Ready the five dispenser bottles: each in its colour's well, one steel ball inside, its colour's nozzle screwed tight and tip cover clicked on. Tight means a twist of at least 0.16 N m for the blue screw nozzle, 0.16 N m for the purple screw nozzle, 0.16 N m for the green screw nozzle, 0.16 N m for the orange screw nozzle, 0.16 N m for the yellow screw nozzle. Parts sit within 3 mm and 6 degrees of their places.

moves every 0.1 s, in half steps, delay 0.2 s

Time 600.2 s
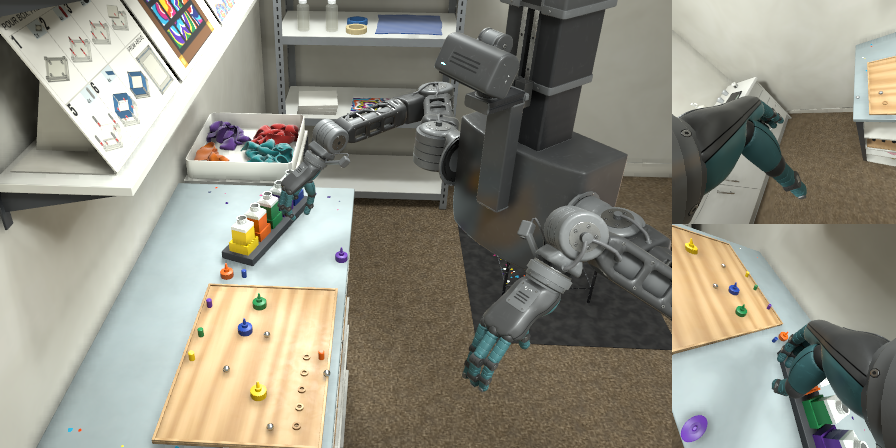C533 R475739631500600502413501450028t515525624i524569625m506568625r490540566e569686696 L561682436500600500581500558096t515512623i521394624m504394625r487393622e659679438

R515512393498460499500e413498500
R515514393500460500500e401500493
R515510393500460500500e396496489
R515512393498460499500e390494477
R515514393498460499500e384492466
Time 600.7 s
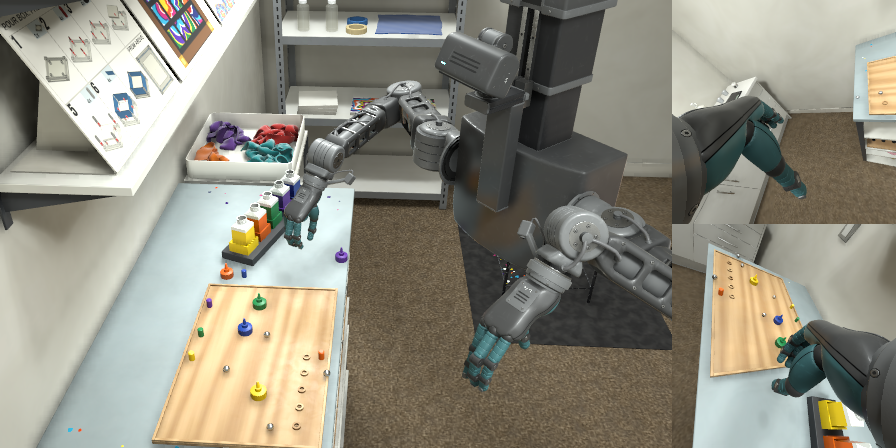C533 R479742603500600502437501422028t515525625i523568625m506568625r490540566e548685696 L561682436500600500581500558096t515512623i521394624m504394625r487393622e659679438

R515512393497460501500e384492455
R515512393500460500500e384492446
R515512393500460500500
R515512393500460500500
R515514393498460499500
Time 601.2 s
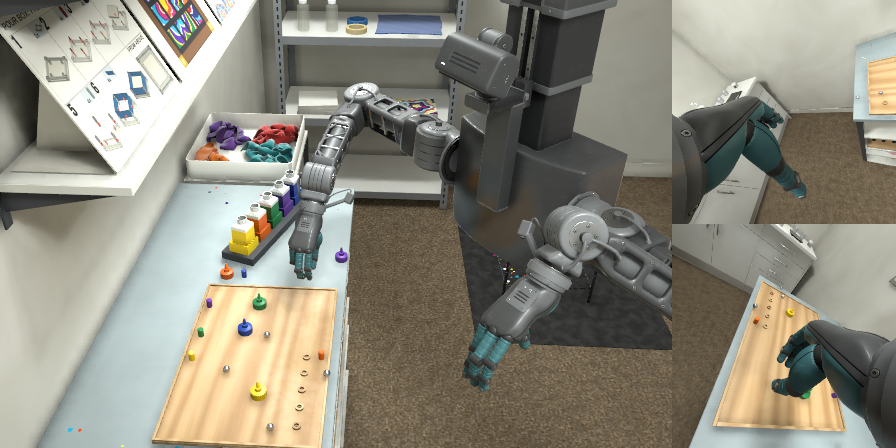C533 R484746576500600501469502405028t515525625i523568625m506568625r490540566e518684686 L561682436500600500581500558096t515512623i521394624m504394625r487393622e659679438

R514514395498460499500
R514512395497460501500
R515512393497460501500e423492394
R515512393500460500500
R515512393500460500500
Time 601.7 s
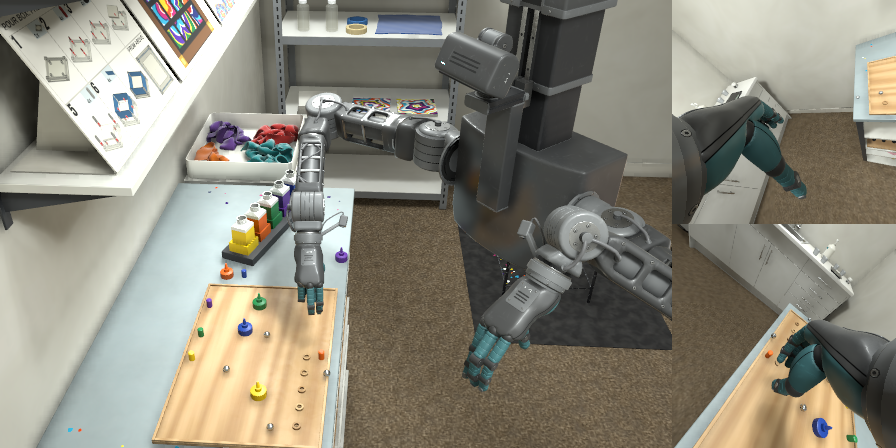C533 R488749548500600501505501400028t515525625i523568625m506568625r490540566e492682663 L561682436500600500581500558096t515512623i521394624m504394625r487393622e659679438

R517514394500462500500
R514518400497462501500
R511526422497470501500
R508534451498482499500e490514437
R503526477500492500500e496510468
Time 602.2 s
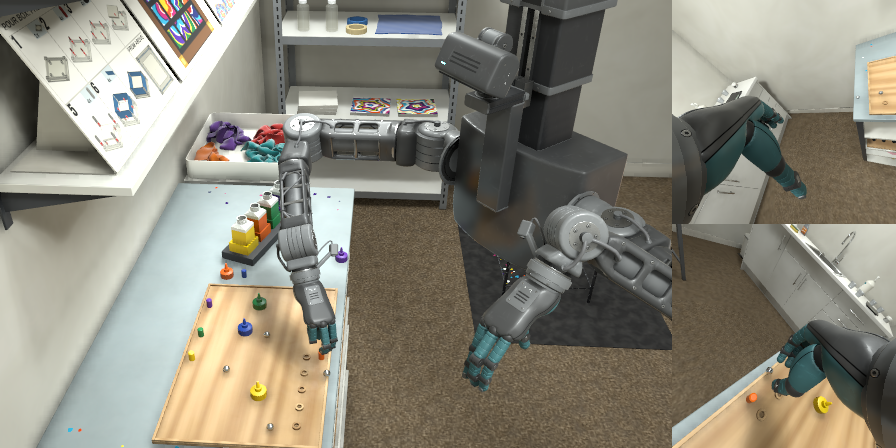C533 R492753521500600500539500408028t515525625i523568625m506568625r490540566e479683632 L561682436500600500581500558096t515512623i521394624m504394625r487393622e659679438

R499510491e498504488
hold
hold
hold
hold
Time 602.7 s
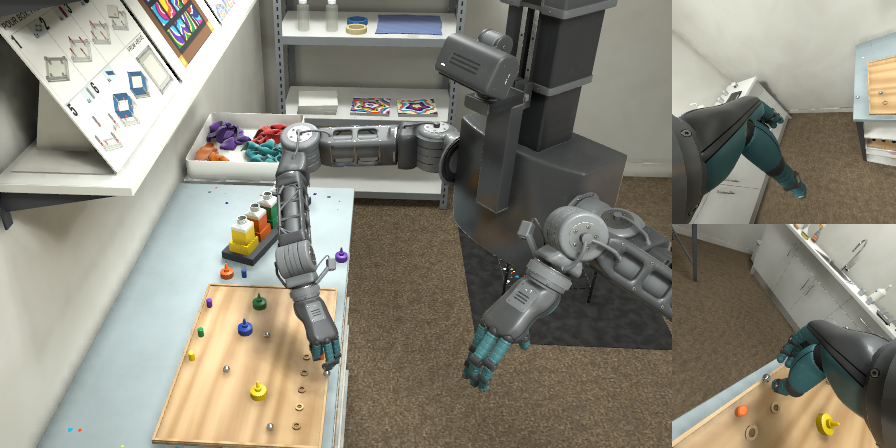C533 R493758517500600501544501410028t515525625i523568625m506568625r490540566e478686623 L561682436500600500581500558096t515512623i521394624m504394625r487393622e659679438

hold
R504520502
R508540506
R508550506
R503544503
R500528500
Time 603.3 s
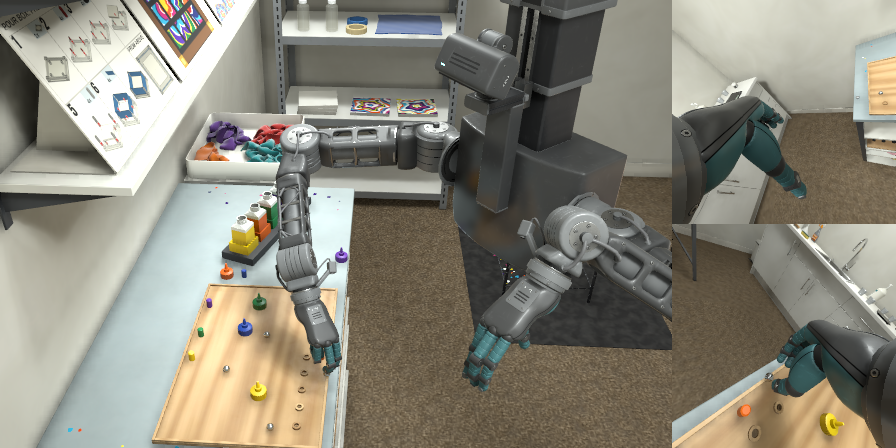C533 R494761517500600500544500410028t515525625i523568625m506568625r490540566e478687623 L561682436500600500581500558096t515512623i521394624m504394625r487393622e659679438

R498512499
hold
R500502500
hold
hold
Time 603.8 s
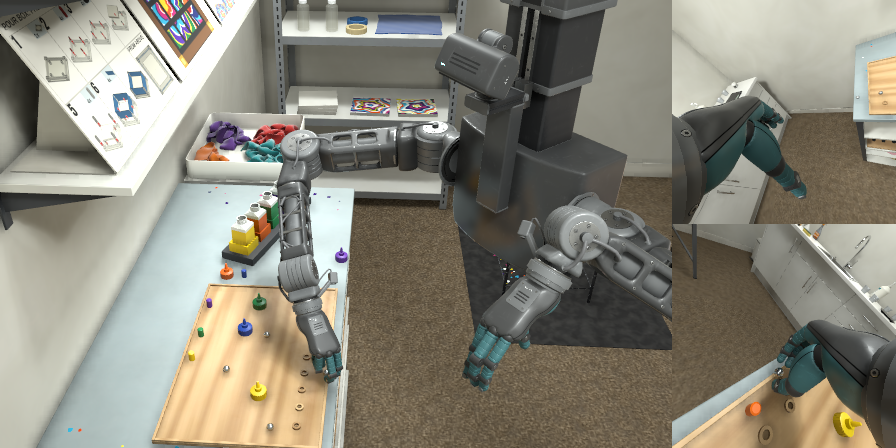C533 R494768517500600500544500410028t515525625i523568625m506568625r490540566e478690623 L561682436500600500581500558096t515512623i521394624m504394625r487393622e659679438

hold
R502502501497498501500
R501506503t500506500i500495500m500495500
R501508503
Rt500506500i500495500m500495500
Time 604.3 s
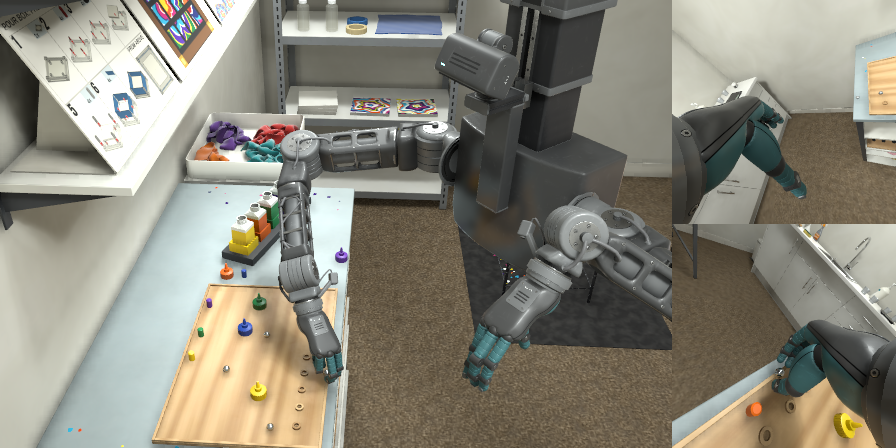C533 R495768517500600499545500411028t515525625i523568625m506568625r490540566e478691623 L561682436500600500581500558096t515512623i521394624m504394625r487393622e659679438

R500502500t500506500i500495500m500495500
Rt500506500i500495500m500495500
Rt500506500i500495500m500495500
Rt500501500i500495500m500499500
Rt500504499i500499500m500498499
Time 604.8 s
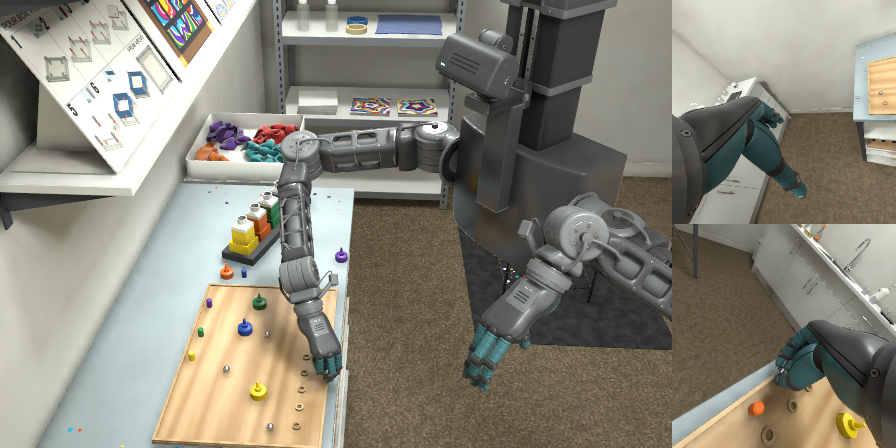C533 R495769518500600499545500411011t515534625i524559626m506560626r490540566e478691623 L561682436500600500581500558096t515512623i521394624m504394625r487393622e659679438

Rt500509497i499498499m500496498r500500499
Rt500511496i499498498r500500497
Rt500508497
Rt500507498r500500497
Rr500500497
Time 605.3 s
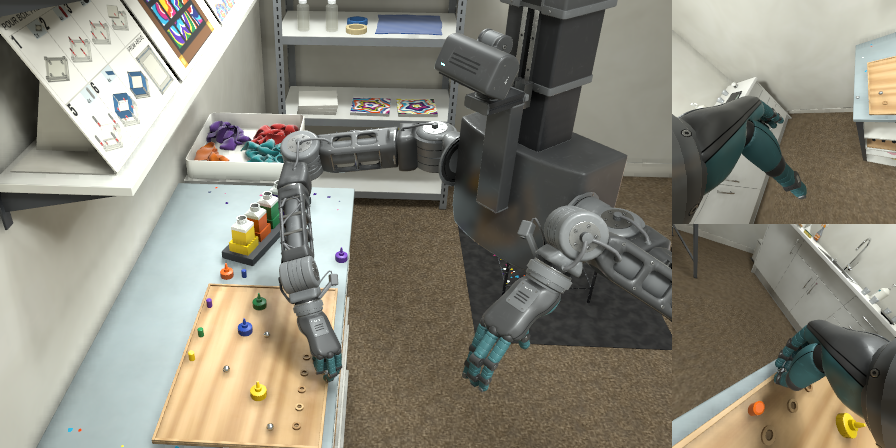C533 R495769518500600499545500411009t515536625i523559625m507560626r490540564e478691623 L561682436500600500581500558096t515512623i521394624m504394625r487393622e659679438

R500496500r500500497
R501474503500502500500e500484506
R498448510r500501498e499468517
R493436538500506500500
R489442571500512500500
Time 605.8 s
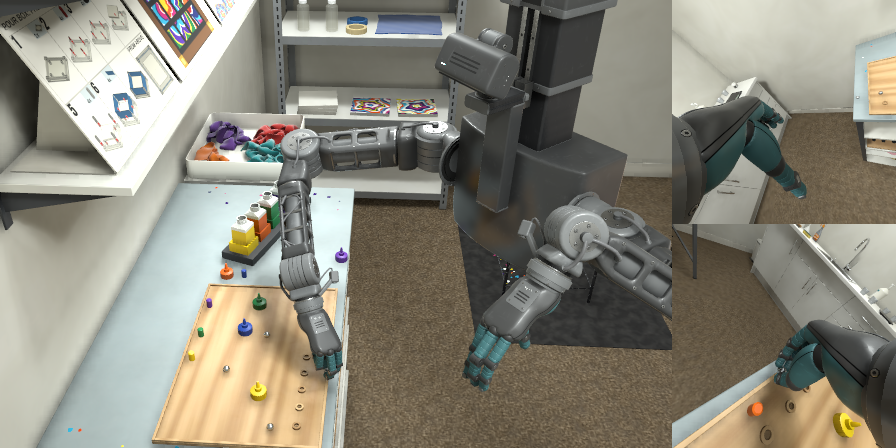C533 R495766518499600499544500410009t515535625i523559625m507560626r490540560e478690624 L561682436500600500581500558096t515512623i521394624m504394625r487393622e659679438

R487458597500516500500
R485474607501516498500t500508498m499495498r500501499
R485482609501516498500t501509497i500496499
R484484610501518498500t501510497m500494497r500501498
R484484610501518498500
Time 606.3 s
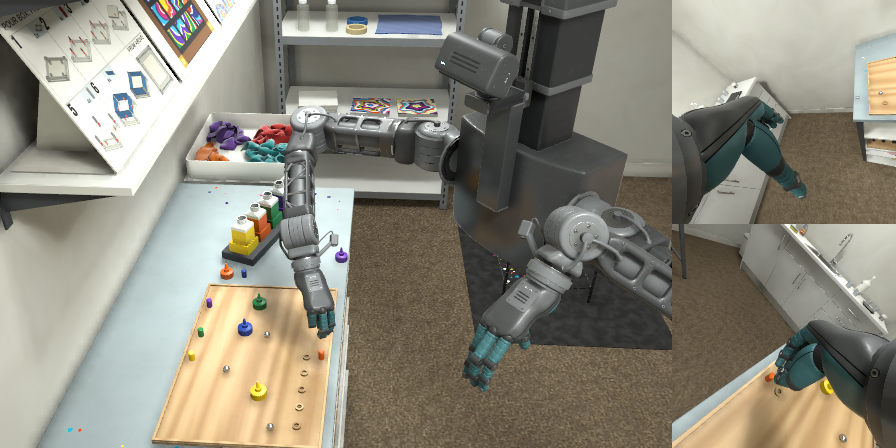C533 R491754539500600499533499406009t515536625i523559625m506560626r490542558e483684645 L561682436500600500581500558096t515512623i521394624m504394625r487393622e659679438

R485484609501518498500t500509497i499496499r500501498
R485484609502516501500
R484484610502518501500
R484484610501518498500
R485484609501518498500e604504568
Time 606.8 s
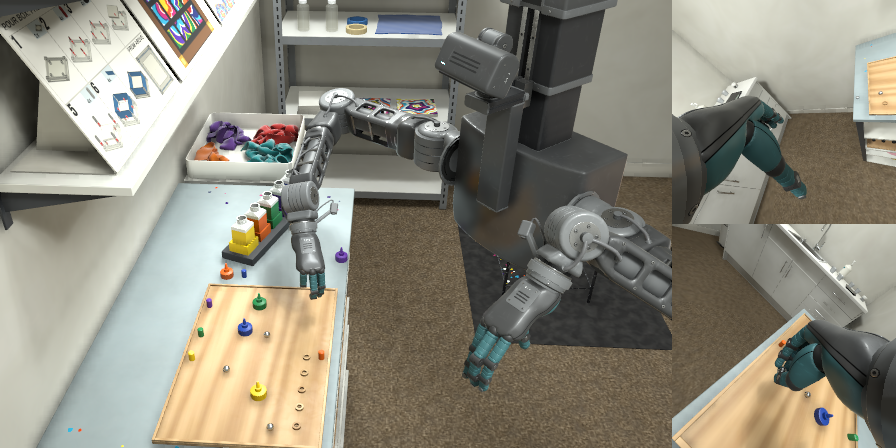C533 R486750567499600499518499402008t516536624i524558625m507560625r490543556e501683673 L561682436500600500581500558096t515512623i521394624m504394625r487393622e659679438

R485484609500516500500e604510557
R485484609500516500500e603508548
R484484610503518499500e597504537
R482484610503518499500e592506528
R482484610500518500500e587508520
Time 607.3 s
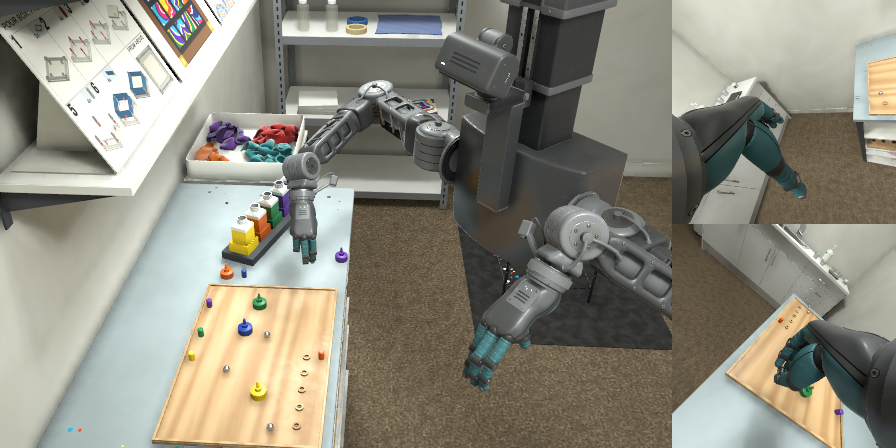C533 R482745596500600499502499400008t516536624i524558625m507560625r490543556e528684691 L561682436500600500581500558096t515512623i521394624m504394625r487393622e659679438

R484484610500518500500e581508513
R484484610501518498500
R483484608501518498500
R485484609502518501500
R484484610502518501500
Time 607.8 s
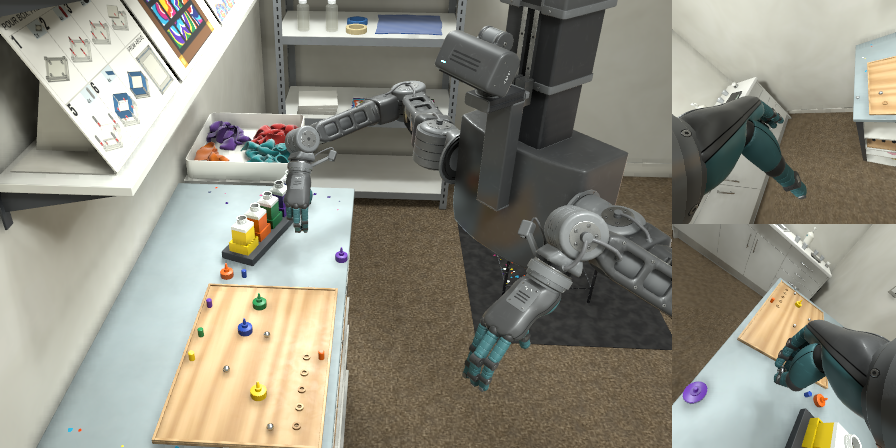C533 R477741625500600499486499401008t516536624i524558625m507560625r490543556e550685697 L561682436500600500581500558096t515512623i521394624m504394625r487393622e660678438

R484484610500518500500e539508499
R482484610501516498500e529512499
R484482610503516499500e518504499
R484482610503518499500e513498499
R484486610500518500500
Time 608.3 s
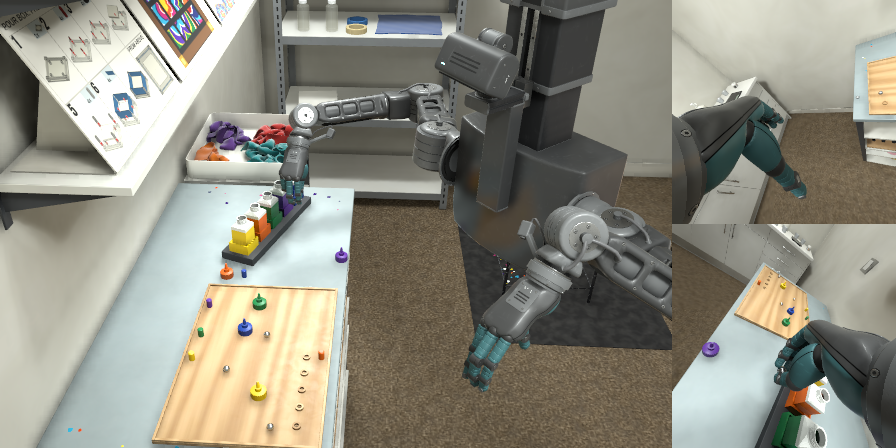C533 R472737653500600499471499404008t516536624i524558625m507560625r490543556e562687697 L561682436500600500581500558096t515512623i521394624m504394625r487393622e659679438

R485488609500518500500
R483490608502518501500
R482490610502518501500
R484492610502518501500
R486496605501518498500
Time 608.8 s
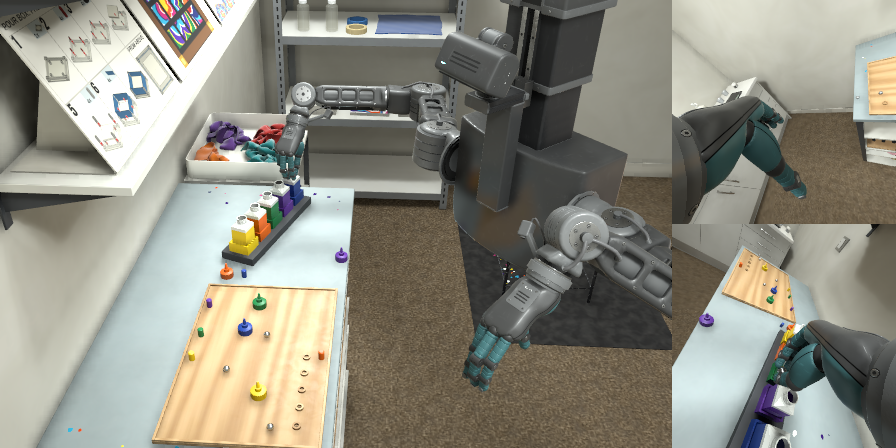C533 R467733682500600500456500410008t516536624i524558625m507560625r490543556e563687697 L561682436500600500581500558096t515512623i521394624m504394625r487393622e659679438

R488512580501512498500
R492524551502508501500
R496520524
R499510508
R499502502
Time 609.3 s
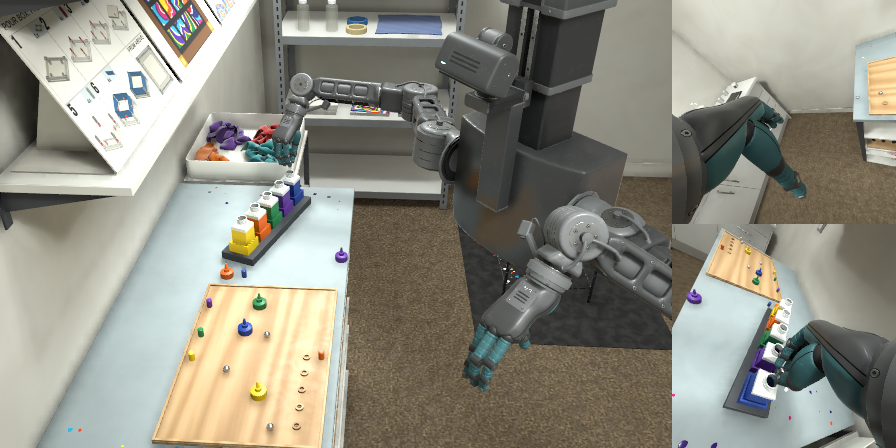C533 R463735702500600499445500416008t516536624i524558625m507560625r490543556e558687697 L561682436500600500581500558096t515512623i521394624m504394625r487393622e659679438

hold
hold
R500500500
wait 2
R500510500
R503520499
R503524499
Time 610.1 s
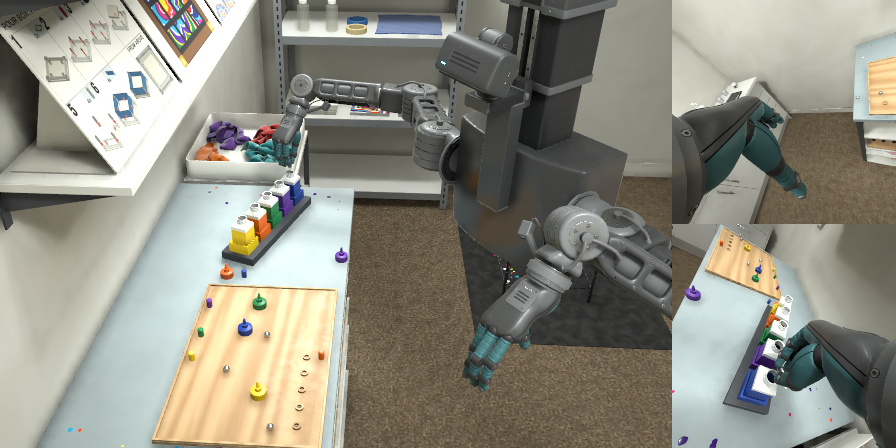C533 R463736703500600500445500416008t516536624i524558625m507560625r490543556e558687697 L561682436500600500581500558096t515512623i521394624m504394625r487393622e659679438

R503522499t500507498i499497499m499495498
R500514500t500502500i500499500m500498500
Rt500499500i500501500m500501500
Rt500497500i500503500m501503500
Rt500496500i500506500m500506500
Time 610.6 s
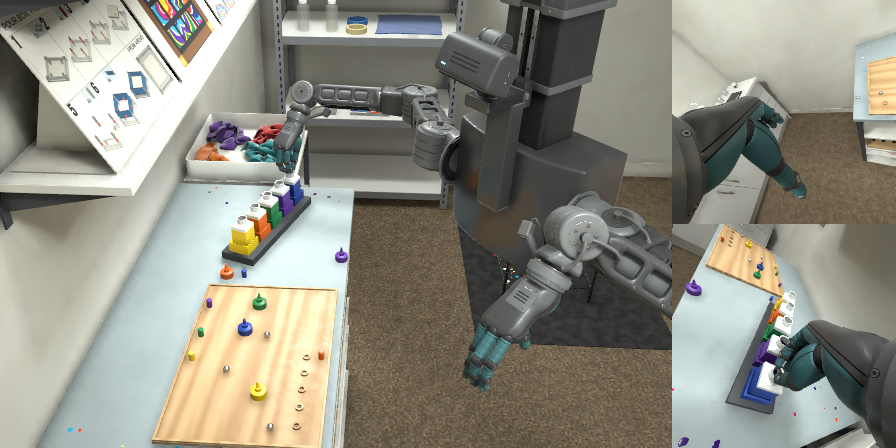C533 R464741703500600500445500416009t516535625i524558625m506560626r490543556e558688697 L561682436500600500581500558096t515512623i521394624m504394625r487393622e659679438

Rt500495500r500498504
Rr500499505
Rm500499500r500499505
Rt499500500r500499505
Rr500499505
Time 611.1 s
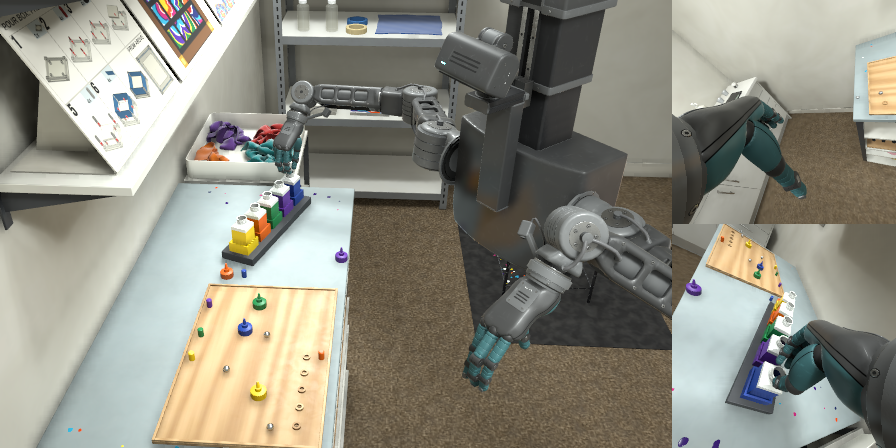C533 R464741703500600500445500416021t516529625i524564625m507566626r490542560e558688697 L561682436500600500581500558096t515512623i521394624m504394625r487393622e659679438

Rr500499504
hold
hold
R499476491
R500456474500502500500t500496500i500504500m500504500
R500458439
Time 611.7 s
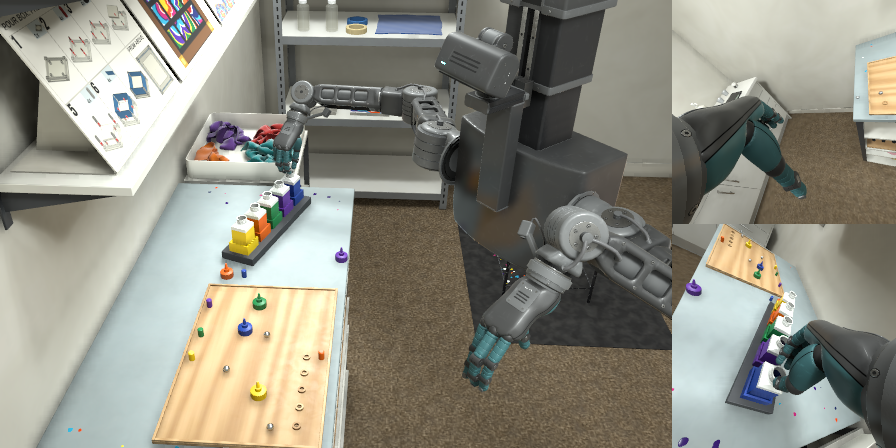C533 R464741703500600500445500416020t515529625i524564625m507564626r490540566e558688697 L561682436500600500581500558096t515512623i521394624m504394625r487393622e659679438

R500478407499504497500
R499492389
R498498386500504500500
R498500386
R498504386497504501500
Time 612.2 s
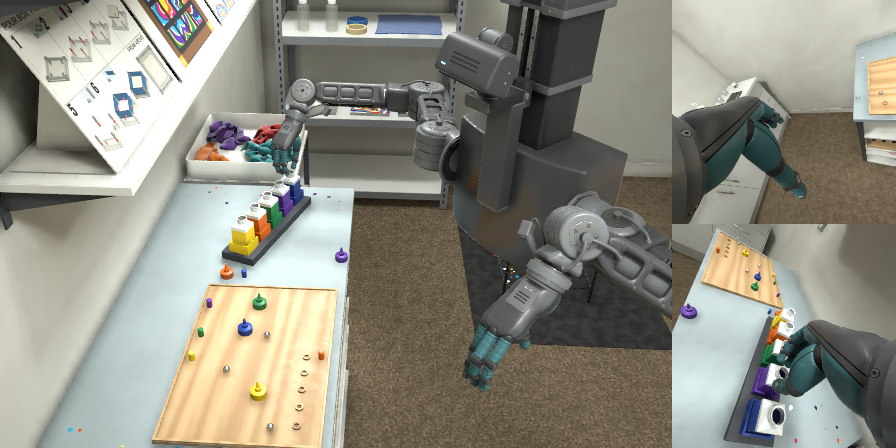C533 R464734685501600500444501417028t515525625i524568625m507568626r490540566e563685697 L561682436500600500581500558096t515512623i521394624m504394625r487393622e659679438

R498506386
R498506386500504500500e488494502
R500508387500504500500
R498510386
R498512386497502501500
